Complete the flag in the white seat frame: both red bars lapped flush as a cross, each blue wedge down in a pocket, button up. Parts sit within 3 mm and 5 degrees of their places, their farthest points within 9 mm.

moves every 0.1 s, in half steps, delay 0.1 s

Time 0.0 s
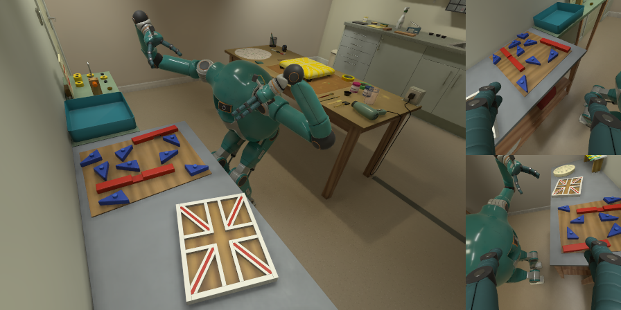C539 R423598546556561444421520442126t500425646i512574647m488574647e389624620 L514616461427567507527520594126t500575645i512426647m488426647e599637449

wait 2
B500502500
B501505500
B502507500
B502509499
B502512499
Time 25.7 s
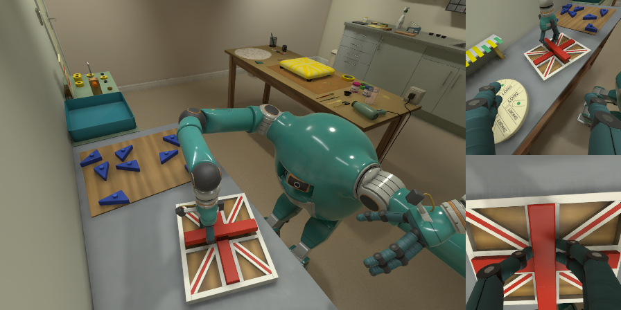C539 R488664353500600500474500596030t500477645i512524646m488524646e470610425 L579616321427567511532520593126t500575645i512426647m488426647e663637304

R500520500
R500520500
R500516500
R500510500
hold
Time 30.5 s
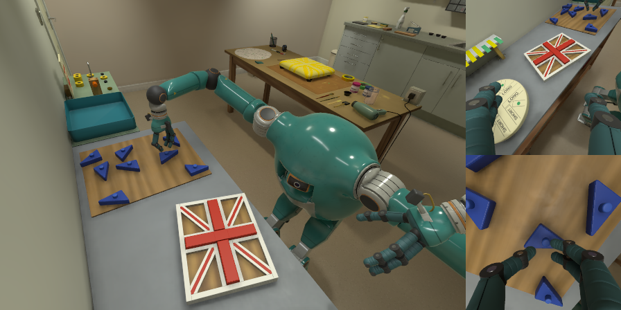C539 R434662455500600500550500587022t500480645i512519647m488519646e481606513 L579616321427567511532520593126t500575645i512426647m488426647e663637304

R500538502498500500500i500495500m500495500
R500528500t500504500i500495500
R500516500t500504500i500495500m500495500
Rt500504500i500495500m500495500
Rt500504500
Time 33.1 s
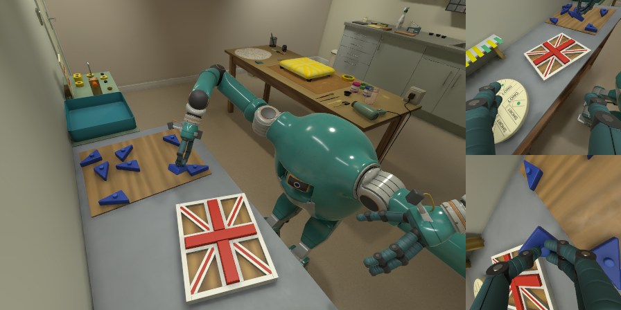C539 R462647409475583450497551586005t500488644i512509646m488511646e478605510 L579616321427567511532520593126t500575645i512426647m488426647e663637304

R568502394506462517500
R571500397506464517500
R573500399506464517500
R573500399505462519500e463506365
R574502401505462519500e481500360
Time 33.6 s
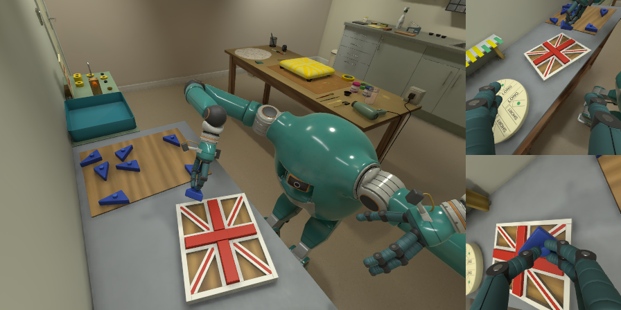C539 R482647380479582447459542581005t500488644i512509646m488511646e462610475 L579616321427568511532520593126t500575645i512426647m488426647e663637304

R576500402505462519500e492500364
R577500404510464516500e508490362
R575502406522466513500
R568504412534468506500
R560508419547472496500
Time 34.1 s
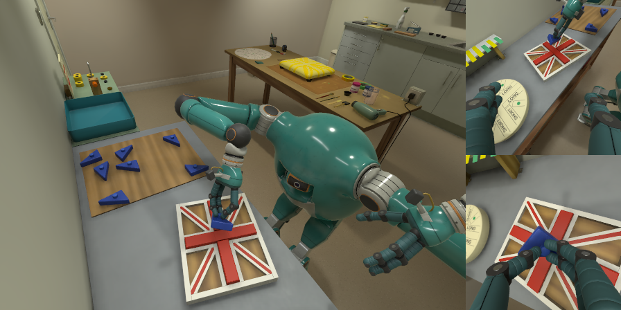C539 R502648354484587453429523566005t500489644i512509646m488511646e466606436 L579616321427568511532520593126t500575645i512426647m488426647e663637304

R553512426551478491500
R551518431548484488500
R550526436544486487500
R543542442532490490500
R533552452521496493500
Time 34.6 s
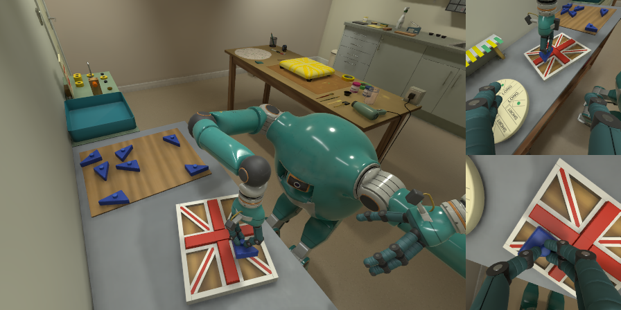C539 R517653336498600494418502558005t500488644i512509646m488511646e486607404 L579616321427568511532520593126t500575645i512426647m488426647e663637304

R518546473510500498500
R505530488
R500514498
R500504500
hold
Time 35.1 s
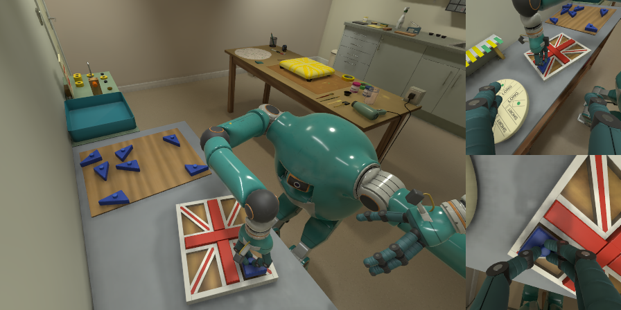C539 R520662332500600501418500557005t500489644i512509646m488511646e490611399 L579616321427567511532520593126t500575645i512426647m488426647e663637304

hold
R500500500
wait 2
R497500497502498501500
R495498495503496503500m500488495
R495502497
R498508499
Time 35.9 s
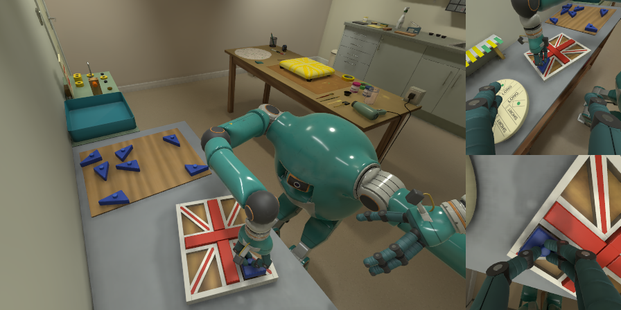C539 R519662331499600502417498556005t500488644i512509646m488511646e491611399 L579616321427567511532520593126t500575645i512426647m488426647e663637304

R498514500
R500516500
R500514500
R500512500
hold
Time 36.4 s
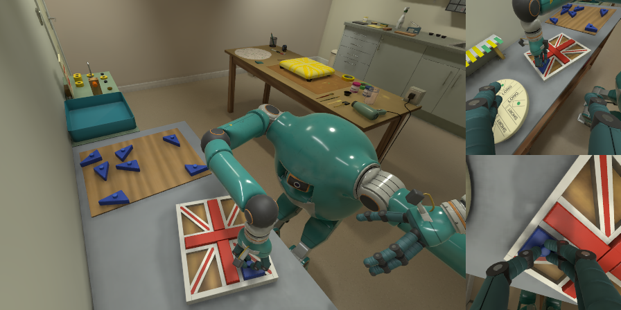C539 R519666331499600502417498556005t500488644i512509646m488511646e491613399 L579616321427567511532520593126t500575645i512426647m488426647e663637304

R500502500
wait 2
R500498500t500507497i500495498m500494497
Rt500499500i500499500m500499500
Rt500499500i500502500m500502500
R500498500t500498500i500503500m500503500
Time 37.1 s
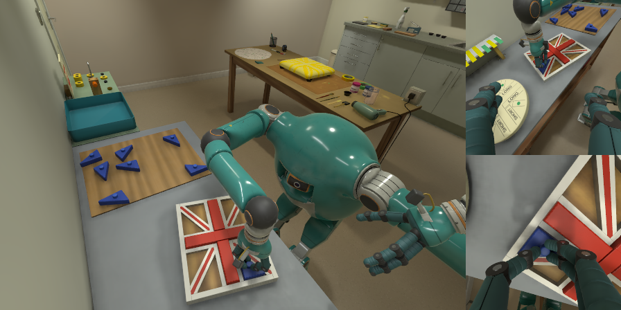C539 R519666331499600502417498556008t500486645i512510646m488512646e491613399 L579616321427567511532520593126t500575645i512426647m488426647e663637304

Rt500497500i500504500m500504500
Rt500494500i500507500m500506500
Ri500507500m500506500
Rt500496501m500504501
Ri500503501
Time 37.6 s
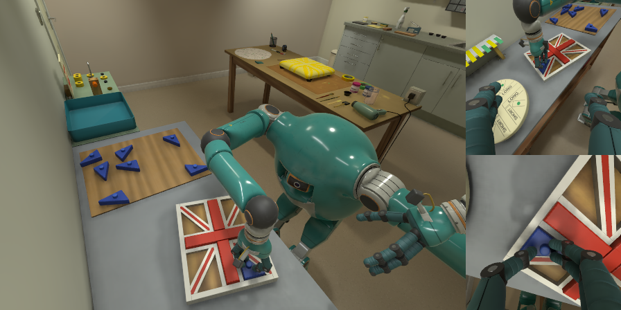C539 R519666331499600502417498556021t500481645i512518646m488519646e491613398 L579616321427567511532520593126t500575645i512426647m488426647e663637304

R498496500
R499488502
R492472510
R485458522498500500500
R468454545487500505500
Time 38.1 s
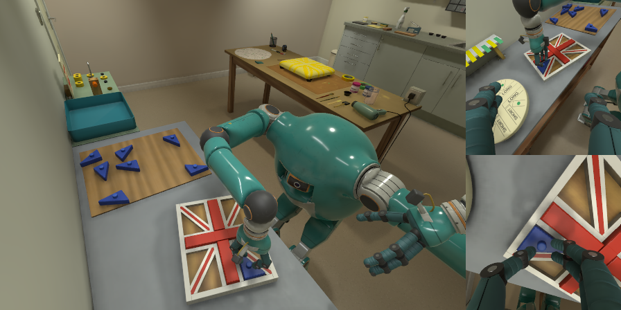C539 R517660333498600501417498556023t500480646i512520647m488520647e489610401 L579616321427567511532520593126t500575645i512426647m488426647e663637304

R449456567474500511500
R441468575460500514500
R441480575453500518500
R439492578449500519500
R436496580449500519500
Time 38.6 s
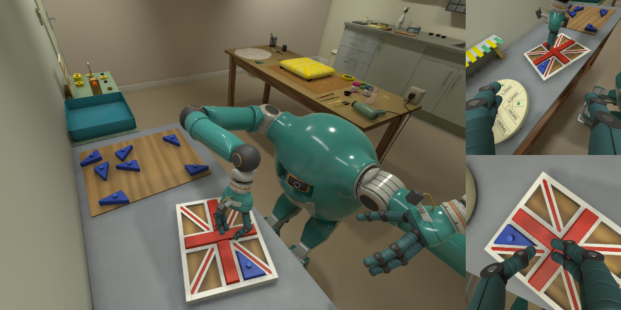C539 R502652351484592464417507555023t500480646i512520647m488520647e467607432 L579616321427567511532520593126t500575645i512426647m488426647e663638305

R430498588462502514500e458510657
R425498594479502507500
R420500599493502504500
R419502601501502504500
R423500602505504503500
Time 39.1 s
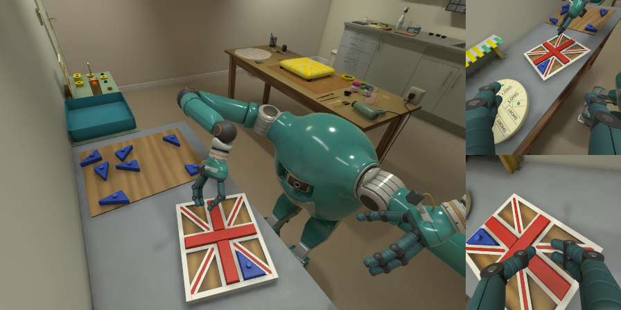C539 R481652376477582447417512554023t500480646i512520647m488520647e462610474 L579616321427567511532520593126t500575645i512426647m488426647e663638305

R425500604505504503500
R430500607503504503500
R433498610503504503500
R438498613503504503500
R442500614503506503500
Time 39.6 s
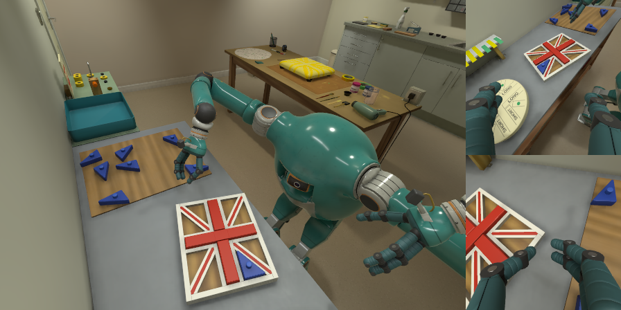C539 R462652406473583450419508557023t500480646i512520647m488520647e478606509 L579616321427567511532520593126t500575645i512426647m488426647e663638305

R447500617505506503500e596478591
R452498620505504503500
R457498621503504503500
R461500622503504503500
R465500621506502500500
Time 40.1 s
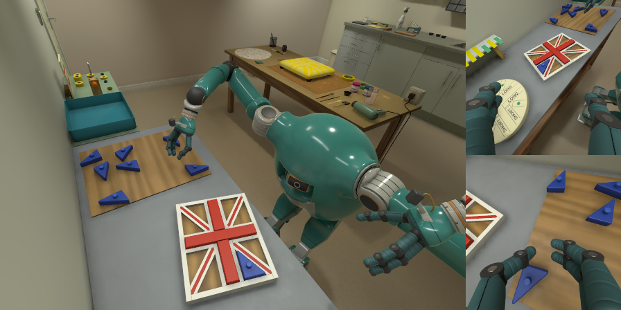C539 R450652438469583454421504561023t500480646i512520647m488520647e505601530 L579616321427567511532520593126t500575645i512426647m488426647e663638304

R465500622511502495500e561504530
R467502612523502484500e517504508
R468504601536502472500e474494486
R472508592547500465500e443492471
R471510588551500464500
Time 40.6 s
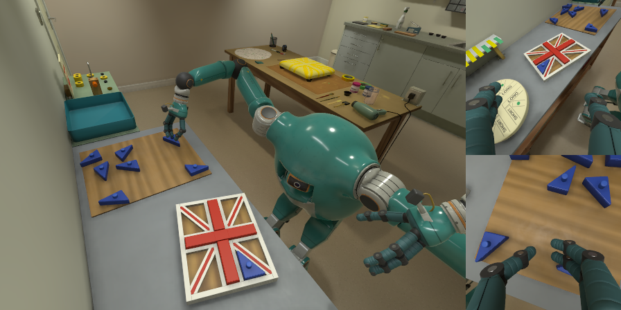C539 R441653468484596476423503563023t500480646i512520647m488520647e507600531 L579616321427567511532520593126t500575645i512426647m488426647e663638304

R469520582543502473500
R472530575530502482500
R479532557518500489500
R487528530
R494520510504500499500
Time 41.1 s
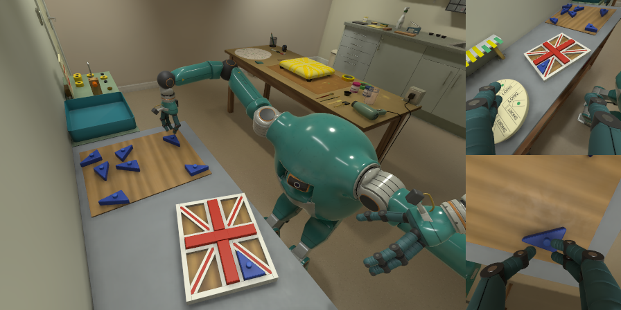C539 R435660486500600499423500564023t500480646i512520647m488520647e499600526 L579616321427567511532520593126t500575645i512426647m488426647e663637304

hold
hold
hold
hold
R502520500
R504538499498500500500t500504500i500495500m500495500
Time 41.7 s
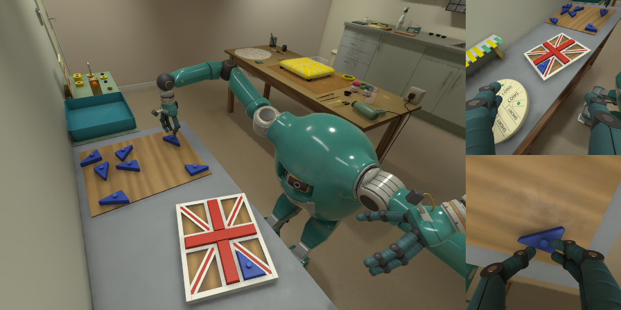C539 R435661486500600500423500564023t500480646i512520647m488520647e499600526 L579616321427567511532520593126t500575645i512426647m488426647e663637304

R504538499t500505500i500494500m500494500
R502528500t500505500m500494500
R500516500t500505500i500494500m500494500
R500506500t500502499i500498499m500497499
Rt500507497i500494498m500494498
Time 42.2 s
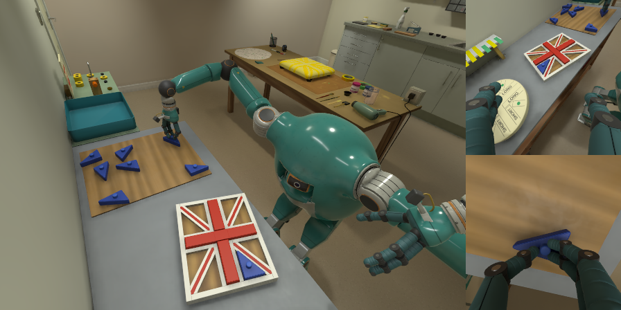C539 R436668486500600500423500564010t500486646i512513647m488513647e499600526 L579616321427567511532520593126t500575645i512426647m488426647e663637304

Rt500513494i500490496m500490496
R500504500t500516493i500487495m500488495
hold
R500502500
R500498500m500489496
R500490498
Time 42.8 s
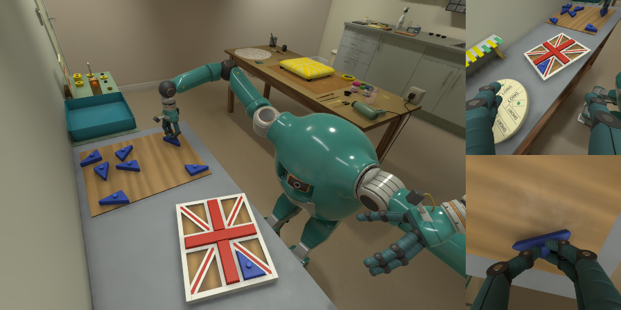C539 R436668486500600500423500564005t500489644i512511646m488510646e499600526 L579616321427567511532520593126t500575645i512426647m488426647e663638304

R503470495
R507448486499500502500e503504505
R515430461492500508500
R523422436481500515500
R526436423469500524500
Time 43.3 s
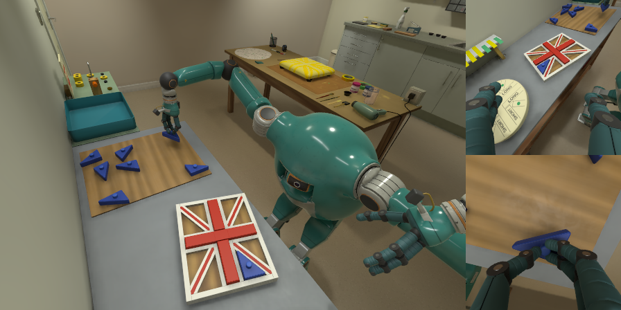C539 R439654478494600493423500564005t500489644i512511646m488510646e502599527 L579616321427567511532520593126t500575645i512426647m488426647e663637305

R526456415459502533500
R525474411454502537500
R523486403455502534500e547510523
R524492391467504523500e503510503
R527496380482504509500e454504483
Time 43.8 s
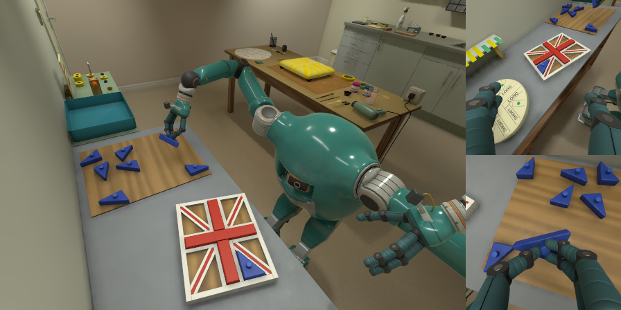C539 R445647451466585459425501566005t500489644i512511646m488510646e512600533 L579616321427567511532520593126t500575645i512426647m488426647e663638304

R530498375489502499500
R534500376492502492500
R539500378493502489500
R546500381493502489500
R553500383493502489500
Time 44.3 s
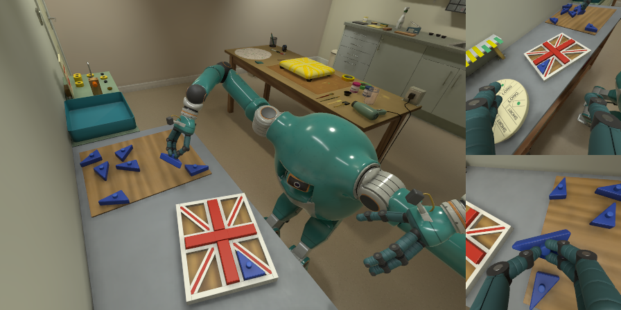C539 R455646418470584454426510567005t500489644i512511646m488510646e487603518 L579616321427567511532520593126t500575645i512426647m488426647e663637304

R560500388493502489500
R567500392492502492500e421520402
R575500398492500492500e435512391
R582500402493500489500e444510384
R588500407493502489500e454506378
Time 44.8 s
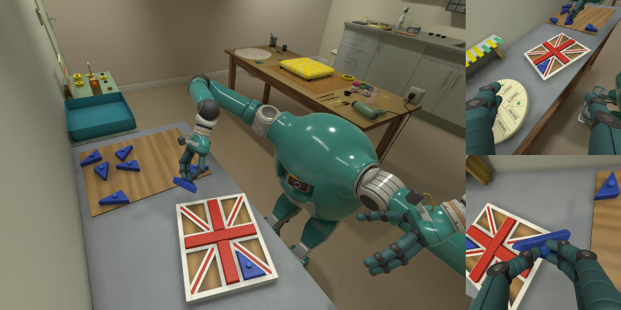C539 R474646389476583449428521567005t500489644i512511646m488510646e466608490 L579616321427567511532520593126t500575645i512426647m488426647e663637304

R593500412493502489500
R597500417495502489500
R599502419503502489500
R599502421514502490500e511480342
R595506426531504486500
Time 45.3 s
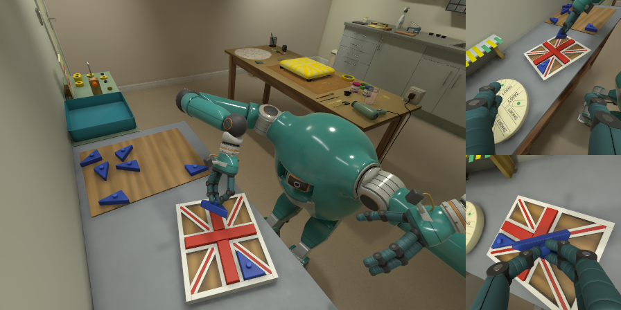C539 R501646367483586451432526569005t500489644i512511646m488510646e462607451 L579616321427568511532520593126t500575645i512426647m488426647e663637304

R584508433547504482500
R578516435555502480500
R574524436553500480500
R566540442539500484500
R550550452524500490500
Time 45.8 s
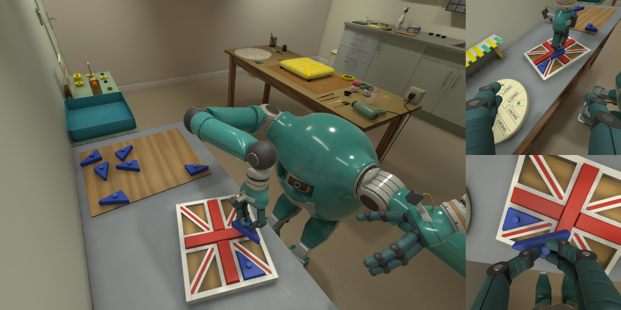C539 R522653350497600494437503577005t500489644i512511646m488510646e479605413 L579616321427568511532520593126t500575645i512426647m488426647e663637304

R527546470511500495500
R511534487
R501518498
hold
hold
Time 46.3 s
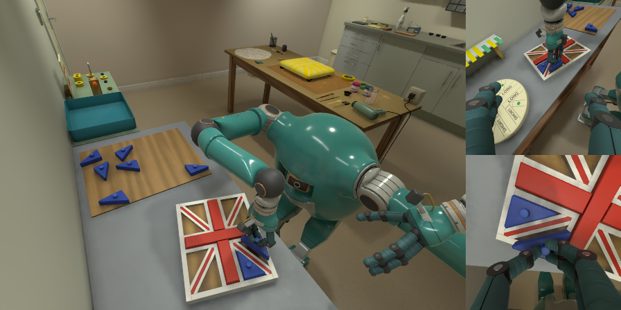C539 R525660346500600499437500577005t500489644i512511646m488510646e482610407 L579616321427567511532520593126t500575645i512426647m488426647e663637304

Rm500488495
hold
R500500500
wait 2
R498506499504500501500
R496512499507500502500
R498514499
R500512498
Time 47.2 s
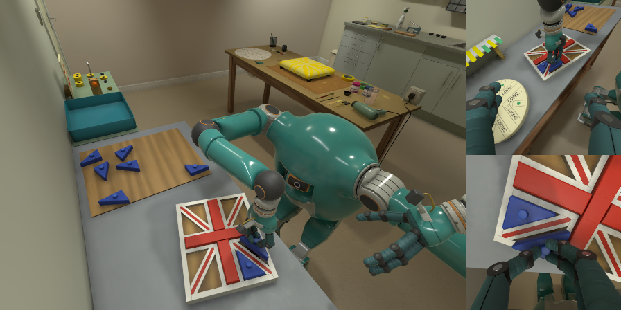C539 R525662346499600502437497577005t500489644i512511646m488510646e483610406 L579616321427567511532520593126t500575645i512426647m488426647e663637304

R500514500
R500516500
R500516500
R500512500
hold
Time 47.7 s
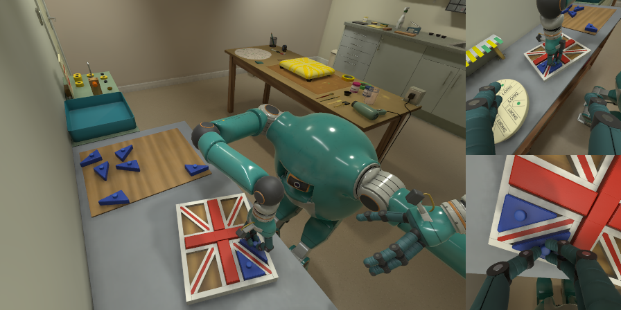C539 R525666346499600502437497577005t500489644i512511646m488510646e483612406 L579616321427567511532520593126t500575645i512426647m488426647e663637304

hold
R500500500
hold
Rt500510496i500492497m500491496
R500498500t500503499i500497499m500497499
Rt500499500i500501500m500501500
Rt500498500i500502500m500502500
Rt500497500i500503500m500503500
Rt500496500i500504500m500504500
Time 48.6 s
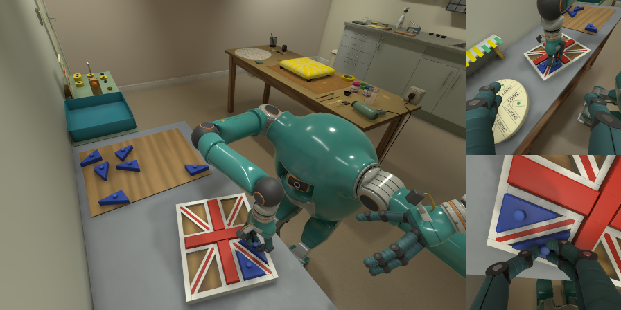C539 R525666346499600502437497577009t500486645i512513646m488512646e483612406 L579616321427567511532520593126t500575645i512426647m488426647e663637304

R500498500t500494500i500507500m500508500
Rm500506500
Ri500504500
R498498500
R498494500
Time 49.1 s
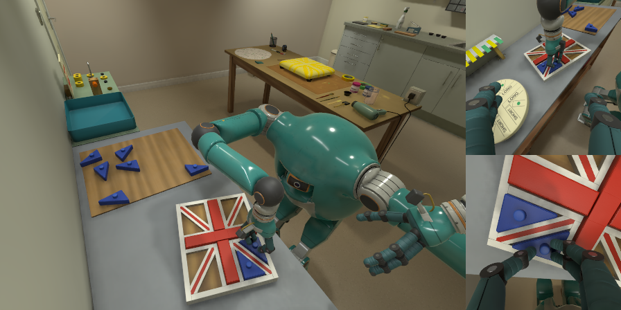C539 R525666346499600502437497577022t500480645i512519646m488519646e483612406 L579616321427567511532520593126t500575645i512426647m488426647e663637304

R497482505
R491466513
R471456530492502502500
R442452554476506502500
R424460567459514502500e418482632
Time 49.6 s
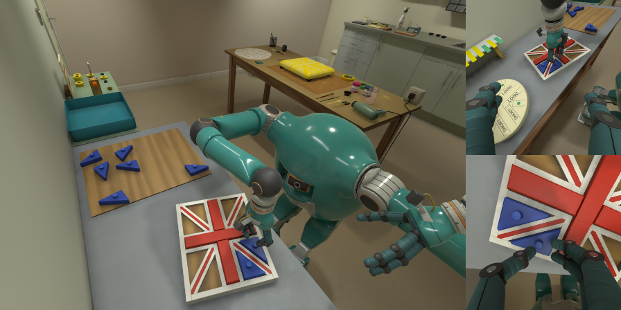C539 R520658351498600497438501578023t500480645i512520646m488519646e476608416 L579616321427567511532520593126t500575645i512426647m488426647e663638304

R423474569449520501500
R428486566444524498500
R428494566443528496500
R426496575454532489500
R421498588473534482500
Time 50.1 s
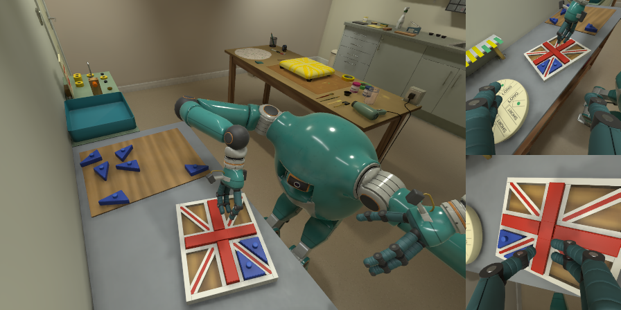C539 R500652368494587451456541580023t500480645i512520646m488519646e460612462 L579616321427567511532520593126t500575645i512426647m488426647e663638305

R418498599486536477500e528496673
R424498606494538475500e549480667
R436498613502538475500e564472647
R447500615510538475500
R456500610523536476500
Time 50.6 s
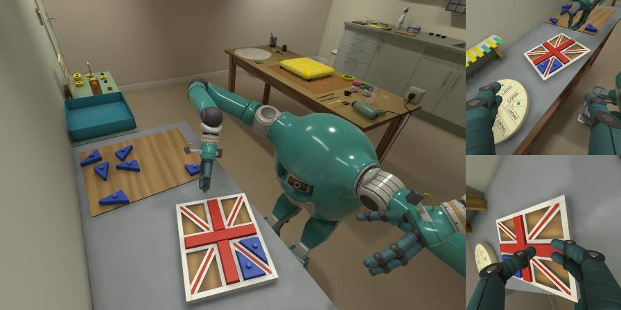C539 R481652396494584446496554584023t500480645i512520646m488519646e474608504 L579616321427567511532520593126t500575645i512426647m488426647e663638304

R467502597540534477500
R475504587553530480500
R476508583558526485500
R476516583551522491500
R476526583540516494500
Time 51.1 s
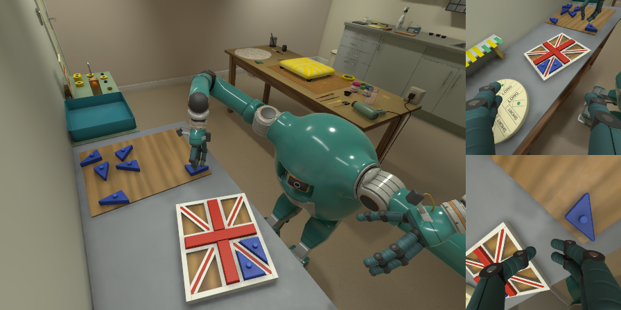C539 R472653422498599485529515595023t500480645i512520646m488519646e475607505 L579616321427567511532520593126t500575645i512426647m488426647e663637304

R480530565526508497500
R487530536
R491522515504500501500
R497510505
hold
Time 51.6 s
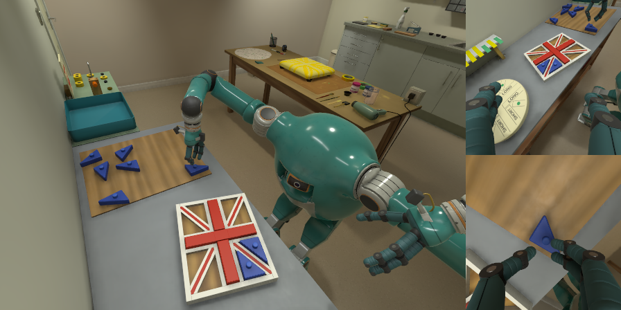C539 R468660435500600500534500594023t500480645i512520646m488519646e477607509 L579616321427567511532520593126t500575645i512426647m488426647e663637304

hold
hold
hold
R500522500
R500544502500500498500t500503500i500496500m500497500
R499542502t500509500i500491500m500496500
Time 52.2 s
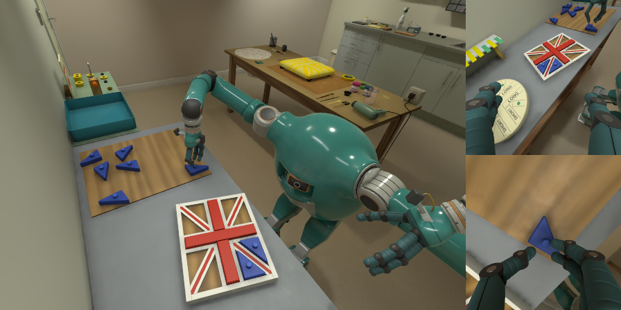C539 R469665435500600500534500594022t500480645i512519646m488519646e477607509 L579616321427567511532520593126t500575645i512426647m488426647e663637304

R499528502t500504500i500496500
R500516500t500504500i500495500m500496500
R500506500t500503500i500496500m500496500
hold
Rt500499500i500501500m500496500
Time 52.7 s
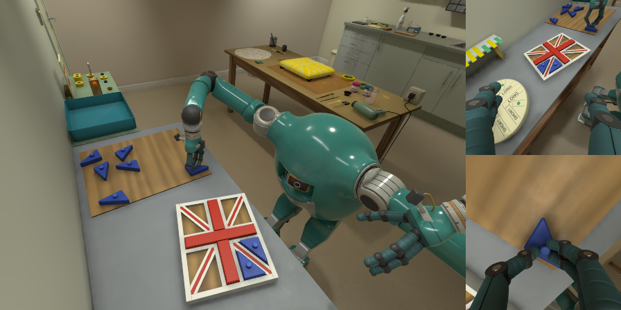C539 R468668435500600500534500594009t500487645i512512646m488513646e477608509 L579616321427567511532520593126t500575645i512426647m488426647e663637304

Rt500504498i500497499m500497499
Rt500511495i500492497m500493497
Rt500516493i500488495m500490496
R500500500
R501492498i500489496m500490496
R503472495m500489496
R503450487496500501500
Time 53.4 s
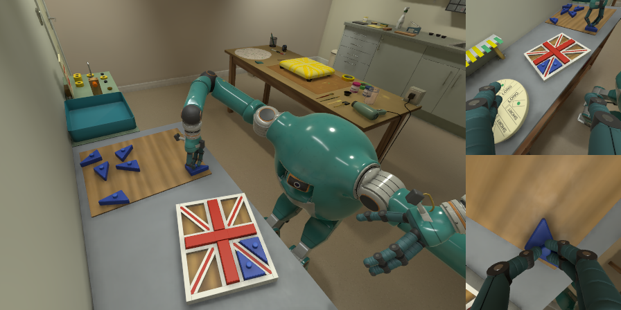C539 R469666435500600500534500594005t500489644i512510646m488512646e477608509 L579616321427567511532520593126t500575645i512426647m488426647e663637304

R508428461486496503500
R516418432474492505500e488488476
R520434418461484510500
R522458416450476515500
R522478418447472520500
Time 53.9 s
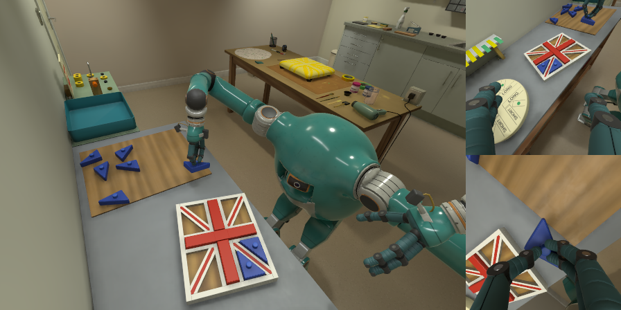C539 R473649417495596472522528593005t500489644i512510646m488512646e476605507 L579616321427567511532520593126t500575645i512426647m488426647e663637304

R521486414450468523500
R524492399466464527500
R526496384481462530500
R527500373493460531500e428528372
R529502373502460532500e437524351
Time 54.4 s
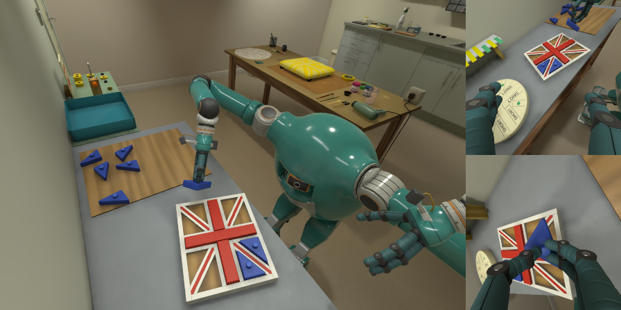C539 R479647388488583445481552583005t500489644i512510646m488512646e466610491 L579616321427567511532520593126t500575645i512426647m488426647e663637304

R529500373504462532500e456516346
R529500373506462531500e476508349
R530500375515462527500e495496344
R527502380526462522500
R523506395538466511500
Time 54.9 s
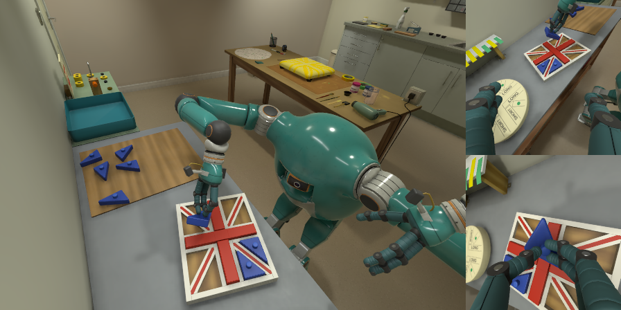C539 R487647354486586451440532573005t500489644i512510646m488512646e462611448 L579616321427568511532520593126t500575645i512426647m488426647e663637304

R518506411546470501500
R516508426544476495500
R514512434540482494500
R513516439537486492500
R513526439531488492500
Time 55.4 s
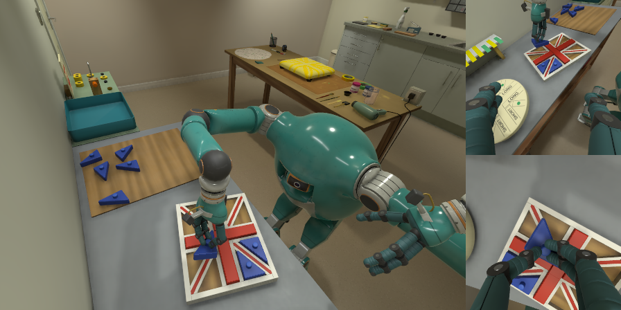C539 R491650334496599487425506566005t500489644i512510646m488512646e478607413 L579616321427568511532520593126t500575645i512426647m488426647e663637304

R511542437525492494500
R507548449517496496500
R505540472
R499526490
R498512499499500502500
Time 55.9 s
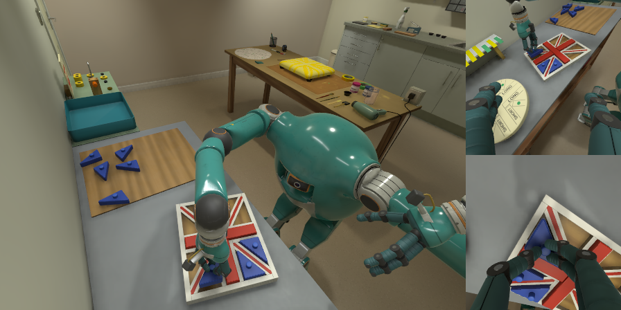C539 R494660324500600501423500563005t500489644i512510646m488512646e492612398 L579616321427567511532520593126t500575645i512426647m488426647e663637304

hold
hold
hold
hold
R500506498
R501510496502500501500
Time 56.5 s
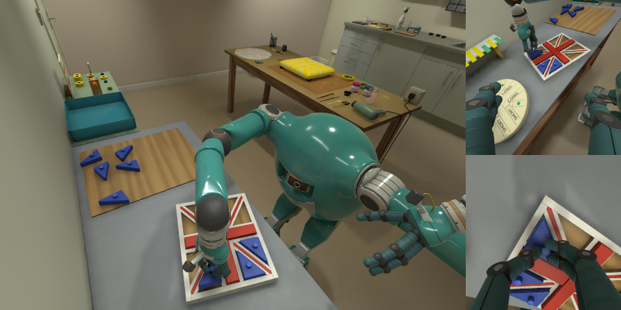C539 R494661324499600500423499563005t500489644i512510646m488512646e492612398 L579616321427567511532520593126t500575645i512426647m488426647e663637305

R501512496
R500510498502500501500
R498514500
R500518500
R500516500
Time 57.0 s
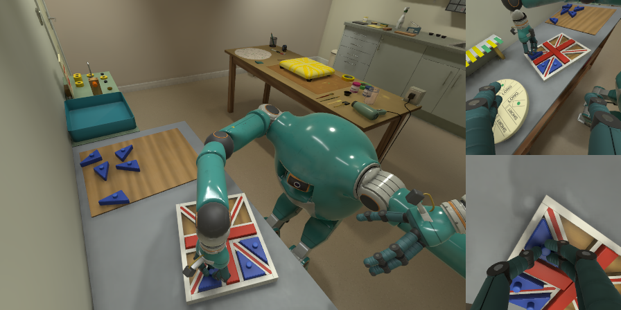C539 R494665323499600502423497563005t500489644i512510646m488512646e494614396 L579616321427567511532520593126t500575645i512426647m488426647e663637305

R500510500
R500504500
R500502500
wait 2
R500498500t500510496i500492497m500491497
Rt500503499i500497499m500497499
Rt500499500i500501500m500501500
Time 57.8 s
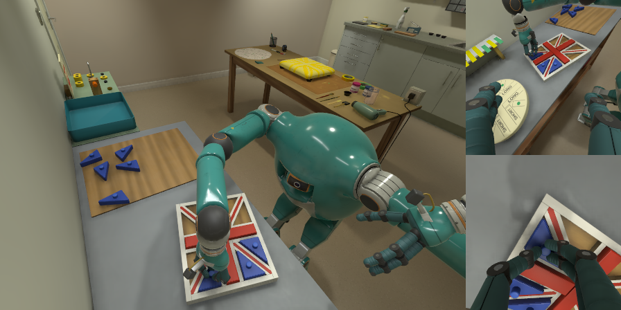C539 R494666323498600502423497563005t500489644i512510646m488512646e493615396 L579616321427567511532520593126t500575645i512426647m488426647e663637305

R500498500t500498500i500502500m500502500
Rt500497500i500503500m500503500
Rt500496500i500504500m500504500
Rt500495500i500507500m500506500
Rt500495500
